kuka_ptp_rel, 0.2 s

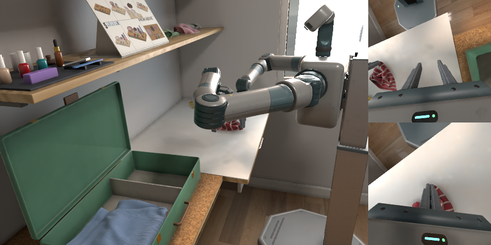R joints 85 37 -103 124 -102 79 -61, 474 -143 39, 0 0 -100, 51 86 0, 2. L joints 91 62 -82 132 99 -87 70, 450 256 198, 1 -17 -99, -1 99 -17, 52. Torso joints 689. Base. Camera -111 1386 738, 51 -77 -38, -85 -53 -7

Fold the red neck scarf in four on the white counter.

R: PTP_REL {A1 -0.03, A2 0.08, A3 0.03, A4 0.03, A5 -0.02, A6 0.02, A7 -0.04}
R: GRIP(0.0)
